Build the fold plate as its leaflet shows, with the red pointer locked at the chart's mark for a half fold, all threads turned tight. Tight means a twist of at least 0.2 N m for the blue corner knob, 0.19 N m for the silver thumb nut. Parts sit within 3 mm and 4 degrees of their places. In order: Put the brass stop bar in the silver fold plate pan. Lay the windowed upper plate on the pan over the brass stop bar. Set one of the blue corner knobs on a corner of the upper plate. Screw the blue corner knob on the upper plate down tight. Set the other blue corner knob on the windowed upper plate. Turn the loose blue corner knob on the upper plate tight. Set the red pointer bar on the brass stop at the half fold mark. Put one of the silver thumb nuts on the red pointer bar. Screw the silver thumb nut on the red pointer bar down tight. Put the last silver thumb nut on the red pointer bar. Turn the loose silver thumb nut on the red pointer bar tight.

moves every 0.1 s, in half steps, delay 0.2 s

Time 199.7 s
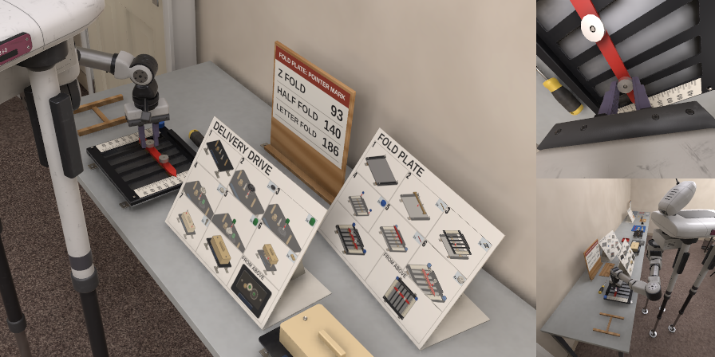C537 R428773639501600500403501474024e338697639

R496500497500606500500
R496500497500606500500
R496500497501604502500
R496500497501604502500
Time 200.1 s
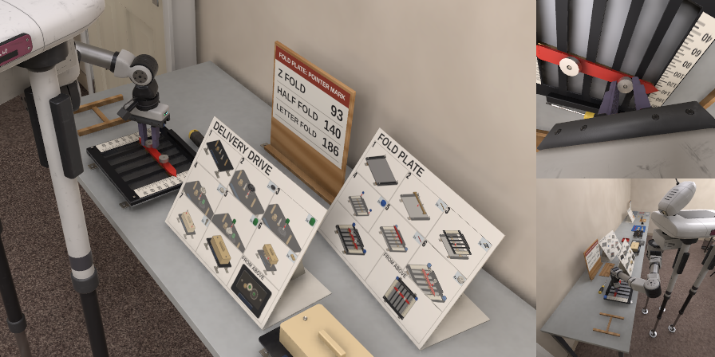C537 R428773639501600500411501546024e340691640

R495500498501606502500
R495500498501606502500
R495500498501604502500
R495500498501604502500e508480502
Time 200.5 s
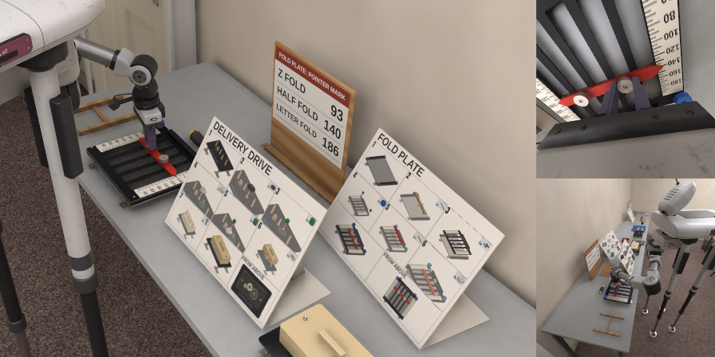C537 R428773639502600500466501594024e341685641

R494500501501606502500
R494500501503606501500
R494500501503602501500
R495500503504586503500
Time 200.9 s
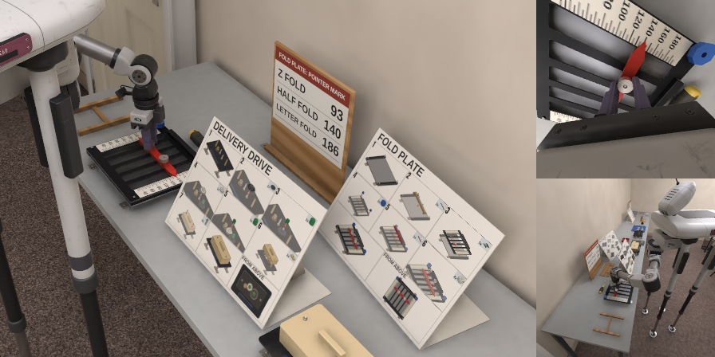C537 R428773638502600499539500592024e343680642

R495500503504568503500
R495500503503560501500
R496500505503558501500
R496500505503558501500
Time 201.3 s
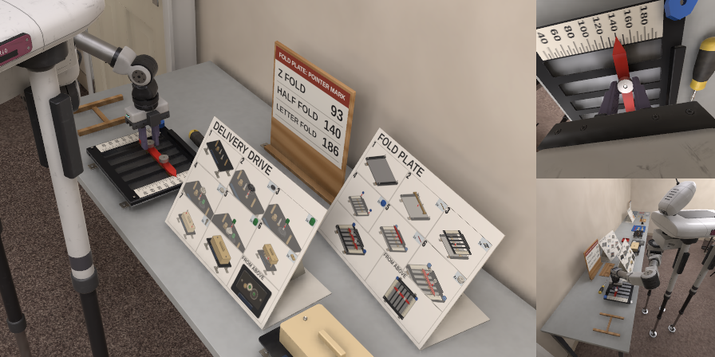C537 R428773638502600499582499557024e345676642

R496500505503558501500
R497500504503558501500
R497500504503558501500
R497500504502558499500
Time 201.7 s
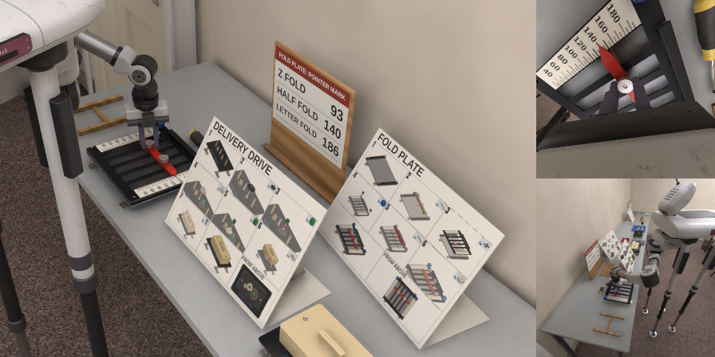C537 R428773638502600499598499519024e346673643

R498500505502556499500
R498500505502544499500
R500500500500480500500
hold
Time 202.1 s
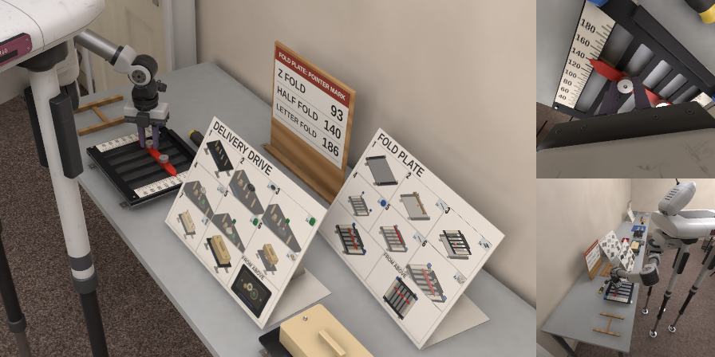C537 R427773638502600499598498481024e347671643

hold
hold
hold
R500500500500526500500
R500500500500552500500
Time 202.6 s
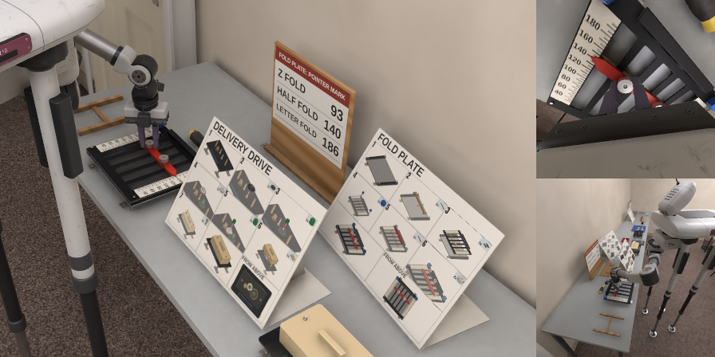C537 R428773638502600499600498493024e347671643

R500500500500560500500
R500500500500552500500
R500500500500534500500
hold
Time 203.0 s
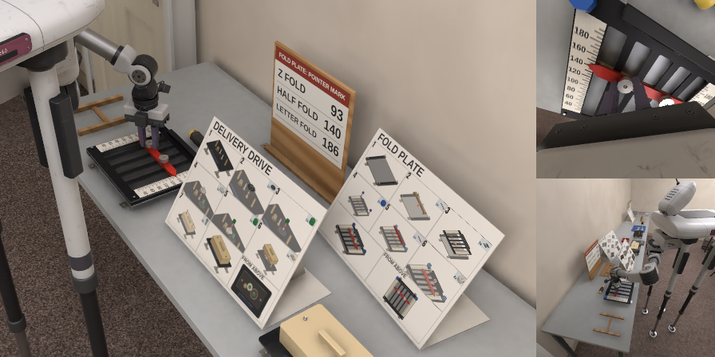C537 R427773638501600498594498467024e348670643

hold
hold
R502500499500504500510
R502500499500504500508
hold
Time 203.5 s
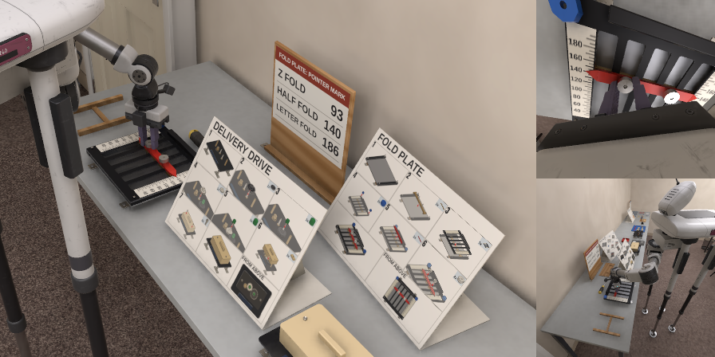C537 R427773638501600498589499454024e349669643

hold
hold
R500500500
hold
hold
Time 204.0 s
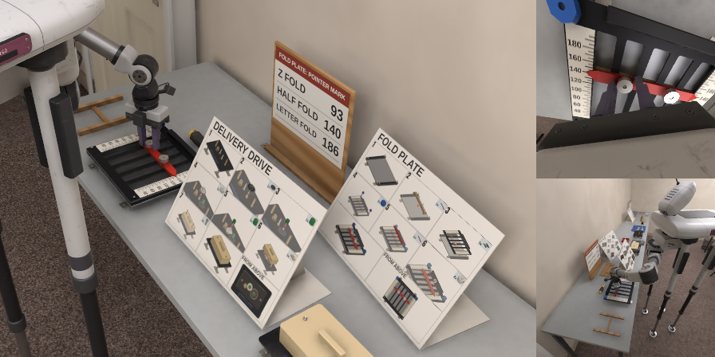C537 R428773638501600498588499453032e349669643

R500488500
R500472500e491486487
R500444500e482476478
R500420500e465486473
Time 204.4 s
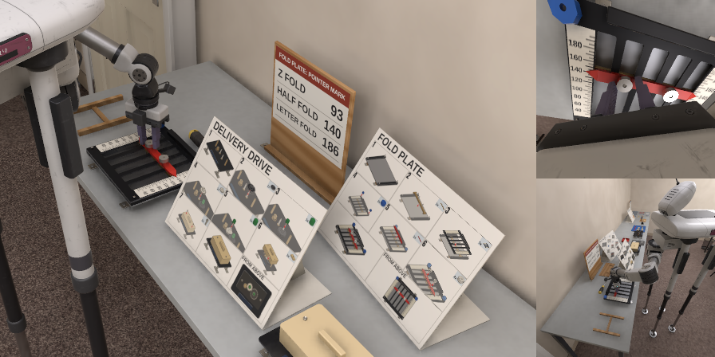C537 R428772638501600498588498453032e349669643

R500400500e464480471
R499398498e465492473
R499412498503500501500e475492479
R499436498e484484483
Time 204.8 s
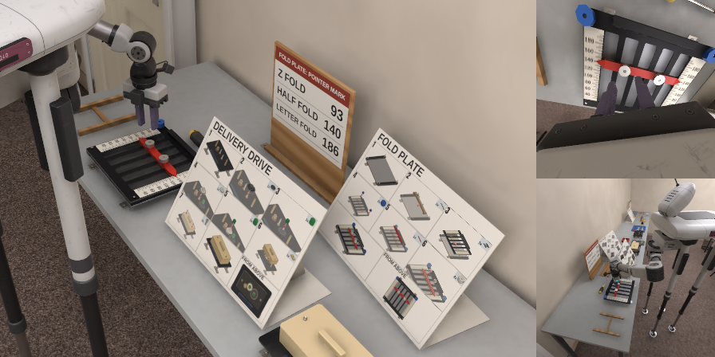C537 R427752638501600499588499453032e341664636

R500460500e494484489
R501476502
R501488502
hold
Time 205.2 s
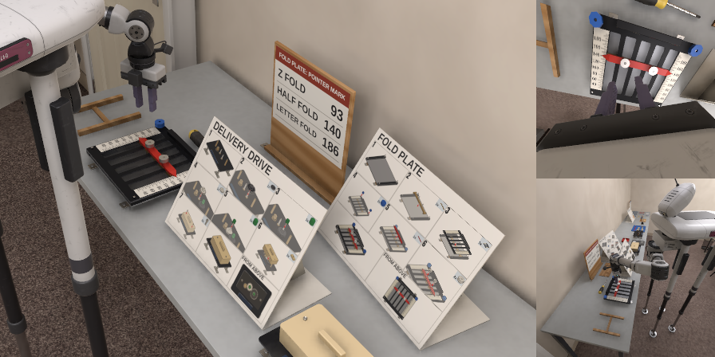C537 R427742638501600500588500453032e339662634

hold
hold
hold
hold
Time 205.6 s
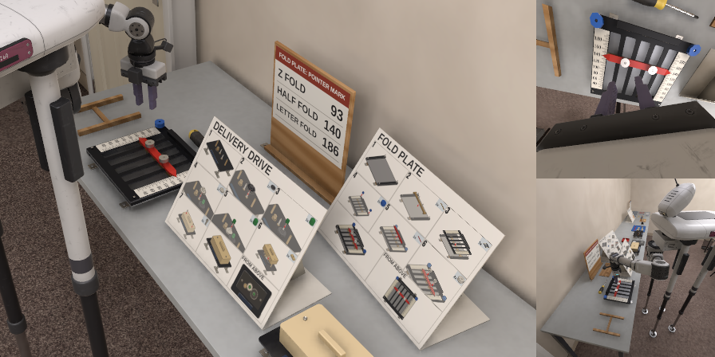C537 R427741638501600500588500453032e339661634

hold
hold
hold
hold
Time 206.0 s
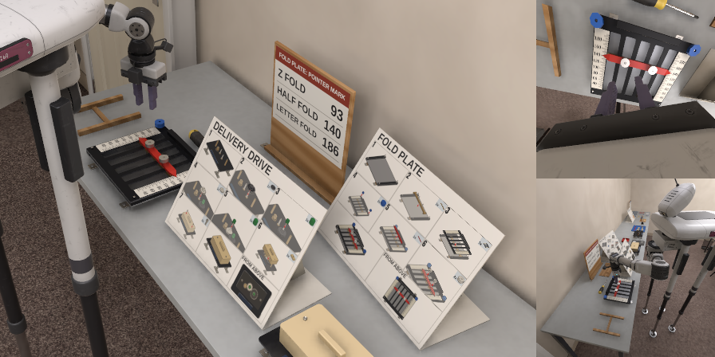C537 R427741638501600500588500453032e339661634

hold
hold
hold
hold
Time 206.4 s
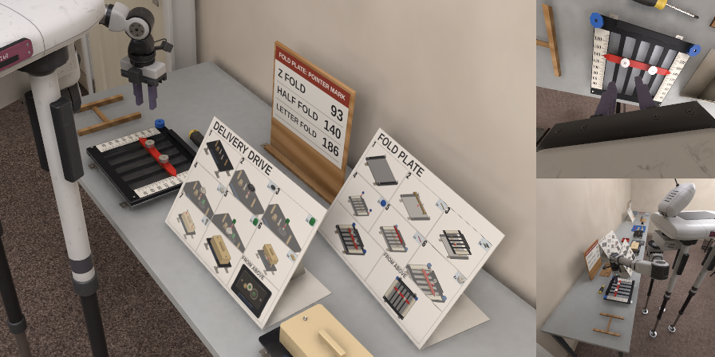C537 R427741638501600500588500453032e339661634

done
